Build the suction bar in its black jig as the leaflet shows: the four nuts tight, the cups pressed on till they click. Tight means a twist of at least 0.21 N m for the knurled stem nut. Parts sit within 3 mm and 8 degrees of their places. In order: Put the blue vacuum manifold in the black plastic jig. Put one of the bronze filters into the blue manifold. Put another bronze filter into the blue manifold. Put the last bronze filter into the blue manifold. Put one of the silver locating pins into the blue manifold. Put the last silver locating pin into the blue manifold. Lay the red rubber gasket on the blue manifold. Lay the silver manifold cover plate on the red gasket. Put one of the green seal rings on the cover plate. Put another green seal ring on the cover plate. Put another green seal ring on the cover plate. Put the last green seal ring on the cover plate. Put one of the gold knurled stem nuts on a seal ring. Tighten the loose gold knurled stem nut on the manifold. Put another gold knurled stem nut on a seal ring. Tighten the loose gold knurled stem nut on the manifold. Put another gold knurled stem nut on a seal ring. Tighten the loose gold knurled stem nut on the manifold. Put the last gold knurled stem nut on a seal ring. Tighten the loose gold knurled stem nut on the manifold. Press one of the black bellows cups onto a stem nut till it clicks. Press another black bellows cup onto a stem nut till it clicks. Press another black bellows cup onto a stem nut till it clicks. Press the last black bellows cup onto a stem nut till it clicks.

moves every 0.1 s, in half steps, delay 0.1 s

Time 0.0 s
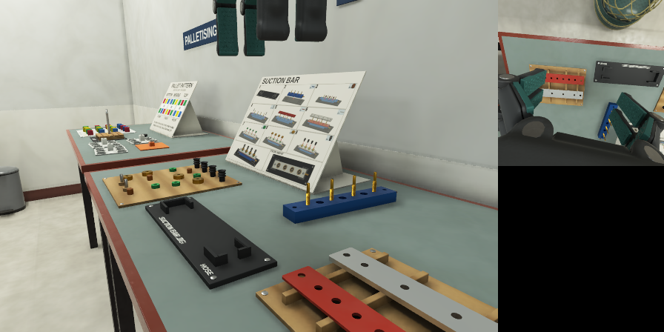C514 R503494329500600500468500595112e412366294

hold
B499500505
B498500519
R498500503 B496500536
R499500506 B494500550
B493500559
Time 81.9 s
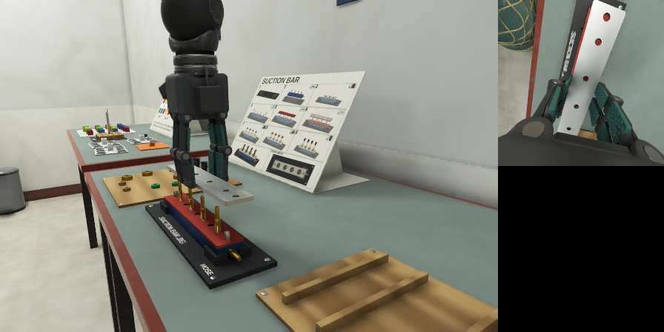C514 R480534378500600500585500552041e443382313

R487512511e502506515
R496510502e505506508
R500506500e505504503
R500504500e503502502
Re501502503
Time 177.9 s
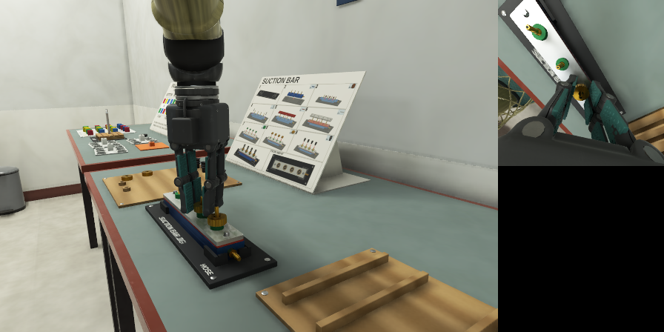C514 R481545374499600499594500467024e480431268

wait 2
R497500501500544500500
R497500501500588500500
R497500501498602499500e481446533
R497500501498604499500
R497500501498602499500
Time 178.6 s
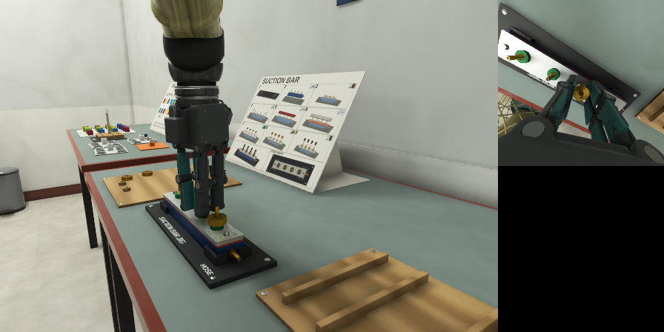C514 R481545374499600500564500423024e477425272

R498500499498602499500
R498500499498604499500e482462531
R498500499497606498500
R497500501497608498500e479458539
R499500502497608498500
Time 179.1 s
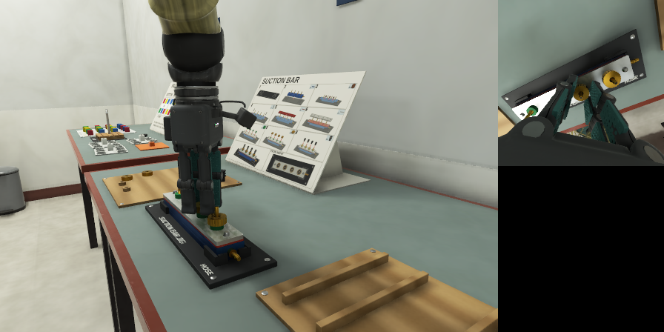C514 R481545374500600500461500408024e471411282

R500500500497608501500
R500500500497606501500e470456547
R498500499498606499500
R498500499498608499500e464454558
R499500502498608499500
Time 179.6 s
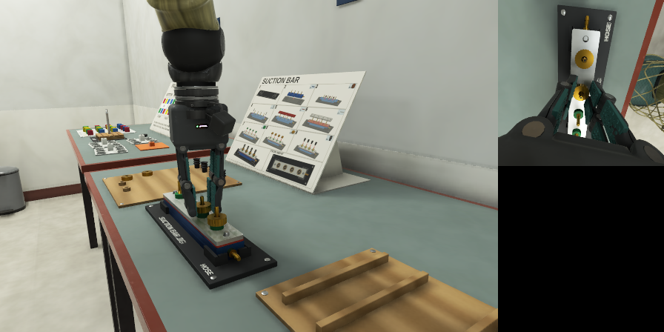C514 R481545374499600500403499477024e464401292

R499500502498608499500e458458568
R499500502496606500500
R498500499496606500500
R498500499498608499500e451466575
R498500499497608498500
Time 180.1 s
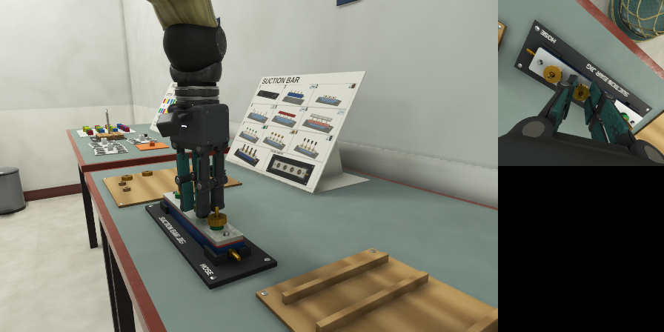C514 R481545374499600500431499572024e453390310

R498500499497608498500e451476575
R499500502497606498500
R499500502497606498500
R499500502497606498500
R500500500498606499500
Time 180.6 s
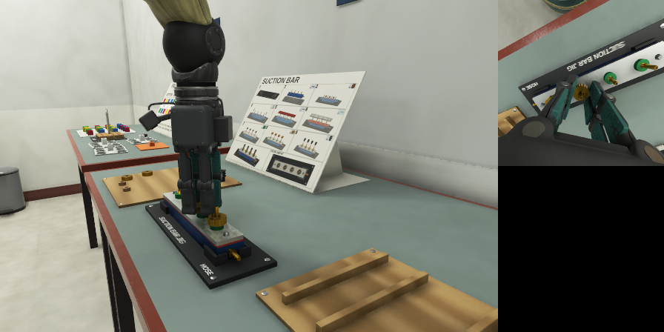C514 R481545374499600500527500596024e440384328

R500500500498606499500e456496562
R500500500497606501500
R500500500498606499510
R499500502498578499500
R499500502497534501500
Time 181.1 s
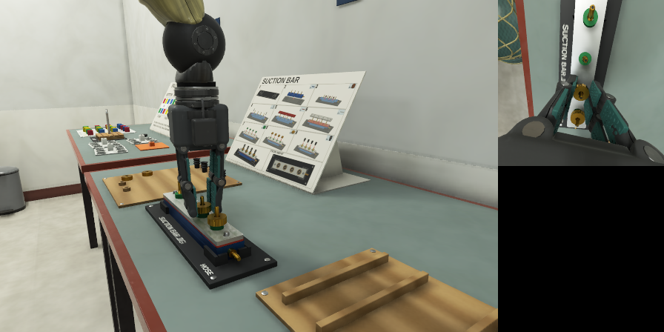C514 R481545374499600500597501525024e428383346

R501500498497478501500
R499500497500426500500e531496456
R498498499500398500500
R500498500500392500500
R499500502500392500500e546504434
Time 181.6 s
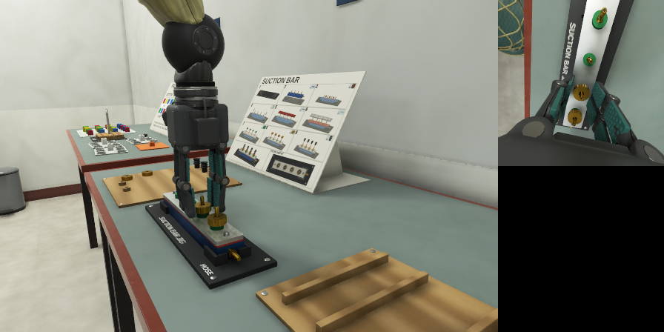C514 R481545374500600499584501555034e431383341

R500500500501394503500
R501500498501396503500
R500500500502394501500
R497498501500394500500
R500498500500394500500e547522432
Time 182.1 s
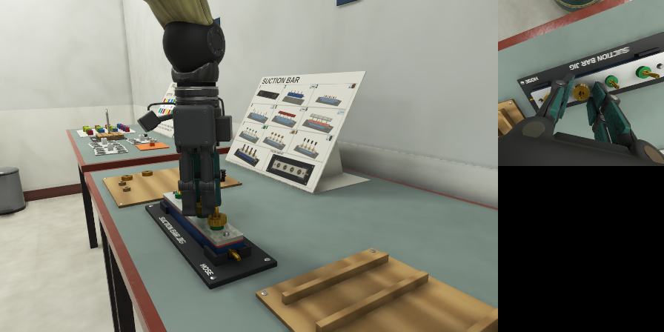C514 R481545374499600499495501600034e444385323

R500500500502394501500
R500502500501394503500
R499500502499394502500e548538431
R499498502500396500500
R498500499502394501500
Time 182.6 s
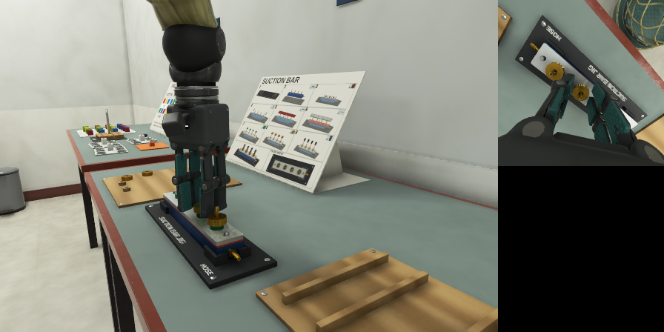C514 R481545374499600499412500547034e457393304

R498502499502394501500e543548435
R500500500502394501500
R500500500500394500500
R499500502500394500500e532546454
R499500502501394503500
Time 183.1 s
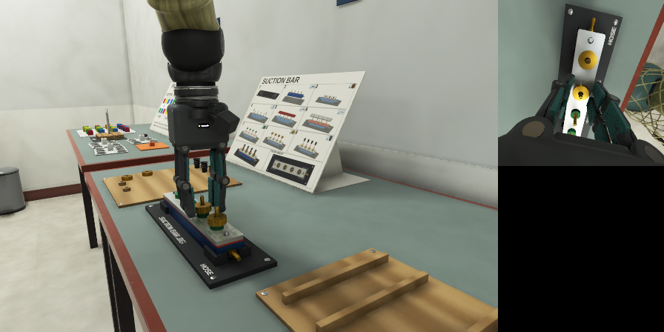C514 R481545374500600499414499449034e467405288

R500500500501394503500
R500500500502394501500e520542466
R497500501500396500500
R497500501500398500500e518538473
R499500502502398501500
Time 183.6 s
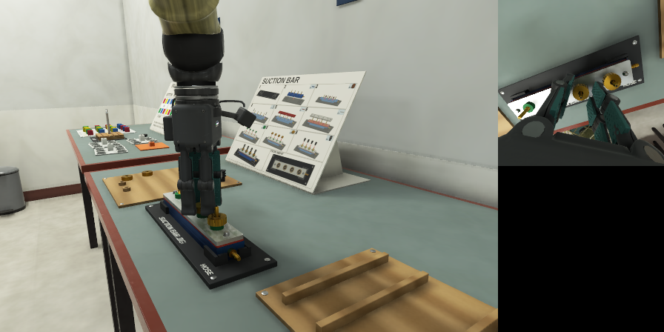C514 R481545374500600499509499400034e475419276

R500500500502398501500
R500500500500398500500e513530478
R499498502500400500500
R500500500499418502466
R500500500499454502500
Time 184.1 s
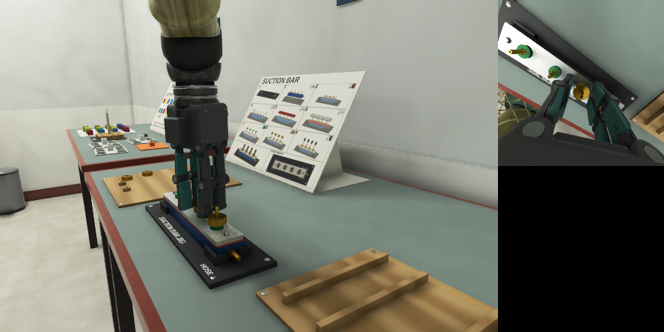C514 R481545374500600499583499444034e478425271

R499500502502482501500
hold
R497500501500500500500
hold
hold
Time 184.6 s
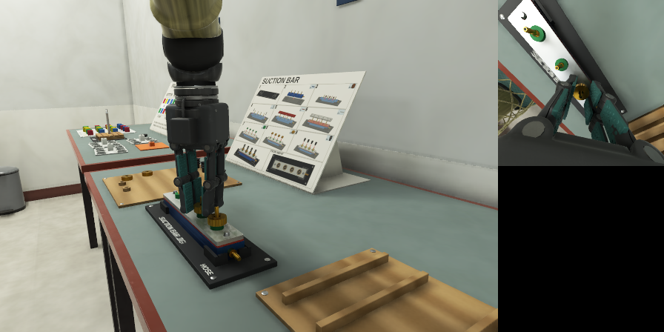C514 R481545374500600499593500463024e478427271

hold
hold
R499500502500544500500e498496503
R499500502500588500500
R499500502498602499500e492476518
R499500502498602499500
